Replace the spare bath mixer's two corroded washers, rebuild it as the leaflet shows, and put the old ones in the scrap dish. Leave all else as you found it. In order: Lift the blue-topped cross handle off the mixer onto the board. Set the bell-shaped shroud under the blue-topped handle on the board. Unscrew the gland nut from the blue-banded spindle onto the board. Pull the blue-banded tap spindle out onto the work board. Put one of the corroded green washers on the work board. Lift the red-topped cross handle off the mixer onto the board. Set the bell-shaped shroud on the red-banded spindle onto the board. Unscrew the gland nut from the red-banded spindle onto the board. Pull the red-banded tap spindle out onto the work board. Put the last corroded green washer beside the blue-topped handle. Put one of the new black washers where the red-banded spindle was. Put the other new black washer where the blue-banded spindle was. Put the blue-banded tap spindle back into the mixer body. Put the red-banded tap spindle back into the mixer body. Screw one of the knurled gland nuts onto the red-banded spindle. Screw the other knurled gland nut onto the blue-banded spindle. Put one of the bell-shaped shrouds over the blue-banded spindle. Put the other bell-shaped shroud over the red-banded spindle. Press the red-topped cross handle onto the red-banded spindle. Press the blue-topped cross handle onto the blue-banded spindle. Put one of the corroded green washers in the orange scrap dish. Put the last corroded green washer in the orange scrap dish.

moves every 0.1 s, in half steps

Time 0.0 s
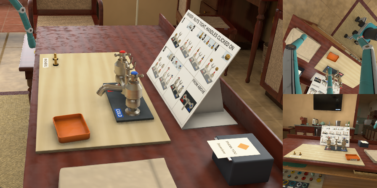C527 R425575439500600500466500594175t500404700i583548700m417548700e342498406

R497500502
B505500500
B518500500
B531500500
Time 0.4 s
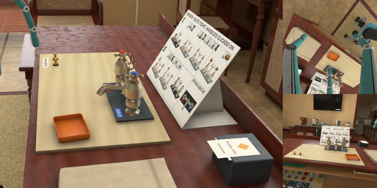C527 R427574439500600500466500594175t500404700i583548700m417548700e345498407

B536500500
B530500500
B516500500
hold
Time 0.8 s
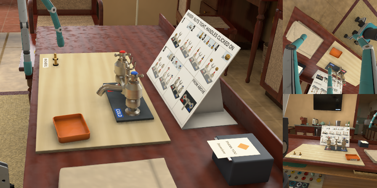C527 R440575444499600500466500594175t500404700i583548700m417548700e356498411

hold
hold
hold
hold
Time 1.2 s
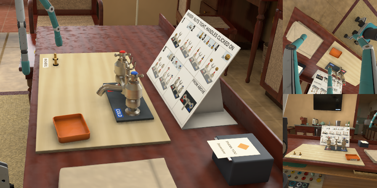C527 R440575444500600500466500594175t500404700i583548700m417548700e356498411

hold
R509500516500506500500t500502500i498499500m502499500
R523502533500512500500t500508500i493496500m507496500
R542504556500514500500t500512500i490494500m510494500
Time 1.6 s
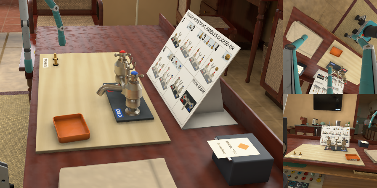C527 R442575447500600500470500595168t500409700i578545700m422545700e359500412

R554506570500516500500t500511500i490494500m510494500
R564510580500516500500t500511500i490495500m509495500
R566512583499516498500t500511500i490495500m510495500
R566516586499516498500t500511500i491495500m509495500
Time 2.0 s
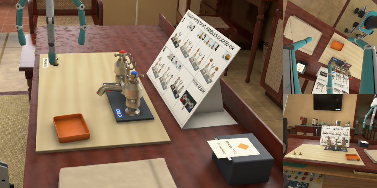C527 R454576461500600500479500598138t500425700i565538700m435538700e374509416

R564516584499516498500t500511500i491494500m509495500
R563518583500516500500t500511500i491494500m509494500
R563520583500516500500t500511500i490494500m509494500
R563522583499516498500t500511500i490495500m510494500
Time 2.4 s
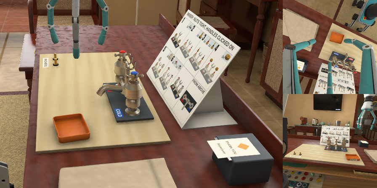C527 R466580476499600500489500599111t500439700i554531700m446531700e391519425

R563524583499516498500t500511500i490494500m510495500e574534560
R563526583499516498500t500511500i490494500m510495500
R563528583499516498500t500512500i490494500m510494500
R562530581500516497500t500510500i491495500m510494500
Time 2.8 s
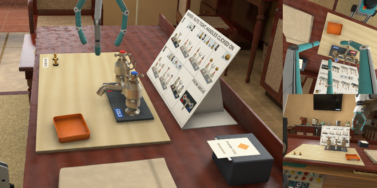C527 R478585490499600500500500600082t500454700i541524700m458524700e405525437

R562532581500516497500t500511498i486492498m513492498
R561534579500516497500t500501500i499499500m501499500
R560538578499516498500t500499500i501500500m499500500
R557540574499516498500m497502501
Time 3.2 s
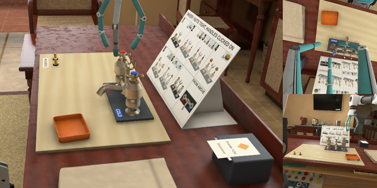C527 R489591504499600500510500600072t500457699i537521699m463521699e416529451

R554540570499516498500
R544540559500516497500
R535536549500516497500
R523528533500516497500
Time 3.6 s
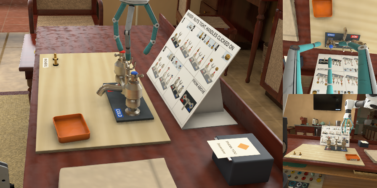C527 R497598515499600500520500598073t500457699i537521699m463521700e423532464

R513518522499516498500
R505510511
hold
hold
hold
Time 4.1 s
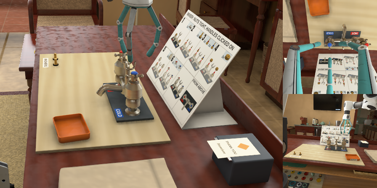C527 R499600517500600500525500597073t500457699i537521699m463521700e424533468

hold
hold
hold
R495500503
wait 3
R496526501502502499500
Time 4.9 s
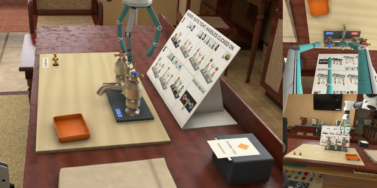C527 R499600517500600500525500597073t500457699i537521699m463521700e424533468

R496554501502504499500
R496578498
R497580500
R496568501
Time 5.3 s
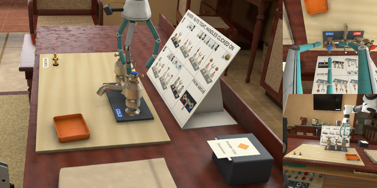C527 R499611517500600500527500596073t500457699i537521699m463521700e423538468

R496546501
R496526501
hold
hold
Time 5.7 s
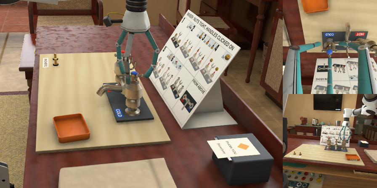C527 R498617517500600500527500596073t500457699i537521699m463521700e422540469

Rt500503500i497499500m502499500
Rt500505500i495498500m504497500
Rt500505500m504497500
Rt500505500i496498500m504497500
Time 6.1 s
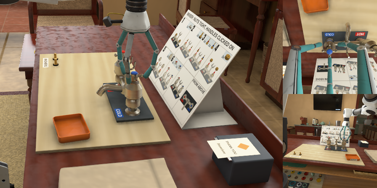C527 R498617517500600500527500596064t500462699i533519699m466519700e422540469

Rt500505500i496497500m505498500
Rt500505500i496497500m501500500
Rt500505500i496497500
Rt500505500i496498500
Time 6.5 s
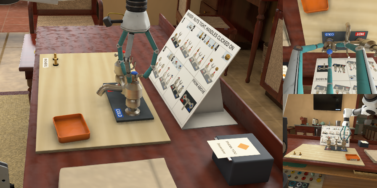C527 R499617517500600500527500596056t500468699i528516700m467519700e422540469

Rt500505500i495498500
Rt500505500i495498500
Rt500505500i496498500
Rt500505500i496497500
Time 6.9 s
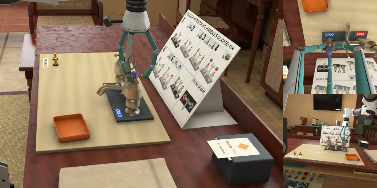C527 R498617517500600500527500596047t500475699i523513699m466519700e422540469

Rt500505500i496497500
Rt500505500i496497500
Rt500505500i496498500
Rt500505500i496498500
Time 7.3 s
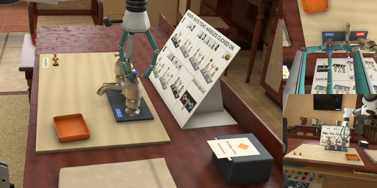C527 R498617517500600500527500596039t500481699i518510699m466519700e422540469

Rt500505500i496498500
Rt500505500i496498500
Rt500505500i496498500
Rt500499500i496498500
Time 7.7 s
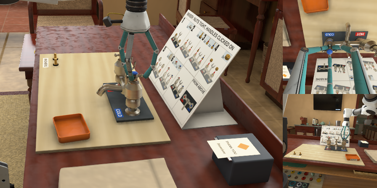C527 R498617516500600500527500596033t500486700i513508699m466520700e422540469

Rt500499500i496498500
Ri496498500
Ri496497500
Rt500507498i492495497m509495498
Rt500518493i480488490m523487494
Rt500520492i476487488m526485493
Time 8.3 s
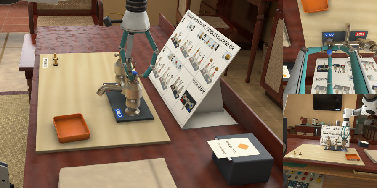C527 R498618517500600500527500596028t500487699i509505699m468519699e422540469

Rt500521491i473485486m530483491
Rt500523491i470483484m535480489
Rt500526489i466481481m539478486
Rt500529487i463480478m543475483
Rt500530487i461483478m545474482
hold
R500496503i461484478
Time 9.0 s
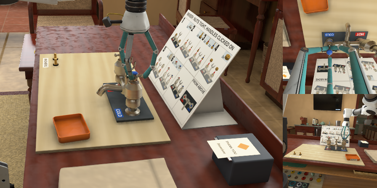C527 R498618517500600500527500596025t500489698i508502698m468519699e422540468

R500490503
R500482503
R500474503
R500466503t500529487i460485477m544473482
